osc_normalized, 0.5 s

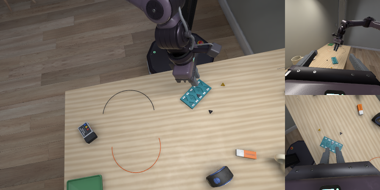R 554 -150 129, 17 37 -91, 91 -42 0, 18. L 425 190 289, 42 -90 -7, -90 -42 -11, 110. Camera 813 -314 663, -41 -2 -91, 16 98 -10

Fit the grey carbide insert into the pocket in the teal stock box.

done
